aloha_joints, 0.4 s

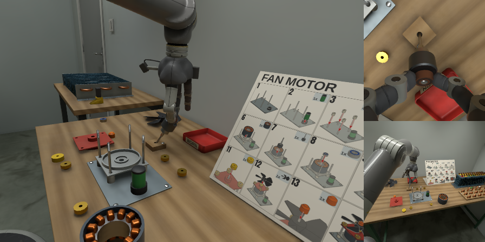R joints 51 49 26 61 -39 86 -91, 628 -399 915, 6 8 -99, 80 59 10, 20, tips 0 -22 174, 30 98 175, 0 20 178, -30 97 176. Torso joints 656. Camera 223 -852 1111, 66 67 -33, 73 -69 5
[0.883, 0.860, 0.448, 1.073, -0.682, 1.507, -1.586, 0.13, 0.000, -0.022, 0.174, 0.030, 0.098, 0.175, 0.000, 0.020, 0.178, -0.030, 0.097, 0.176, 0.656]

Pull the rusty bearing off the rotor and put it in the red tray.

[0.957, 0.883, 0.522, 1.066, -0.644, 1.512, -1.832, 0.04, 0.000, -0.002, 0.167, 0.030, 0.095, 0.176, 0.000, -0.017, 0.158, -0.030, 0.092, 0.177, 0.657]
